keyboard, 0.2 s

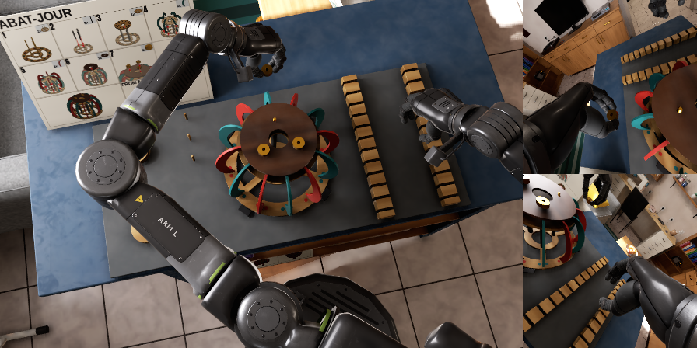R 309 955 363, 0 100 0, -52 0 85, 36, tips 15 22 124, 23 72 125, 6 72 125, -10 40 66, -21 39 60. L 3 972 503, 7 99 -9, -85 1 -53, 18, tips 16 -31 124, 24 -63 125, 7 -63 126, -10 -43 56, -22 -42 51. Base. Camera 1165, -1 96 27, 100 1 0

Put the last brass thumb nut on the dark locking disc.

L> d3 r33 s13 q16 x15 thumb 0 -1 -1 index 0 1 0 middle -1 1 0
